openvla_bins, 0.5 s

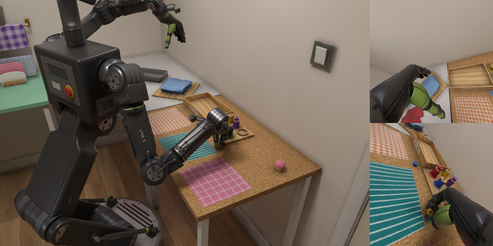R 142 94 1214, 1 85 53, 33 -51 80, 13, tips 15 31 125, 24 58 126, 6 61 125, -10 42 59, -22 40 54. L -44 -368 1303, 1 85 52, -62 42 -67, 96, tips 15 12 123, 21 -106 124, 4 -106 125, -13 -107 122, -28 -104 102. Base. Camera 731, -1 -85 -52

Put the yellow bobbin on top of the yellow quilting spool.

128 117 122 128 128 128 0 127 129 128 128 128 128 128 127 129 128 129 127 128 129 127 128 128 128 128 128 128 255 128 128 128 128 128 128 128 128 128 128 128 128 128 128 128 128 128 128
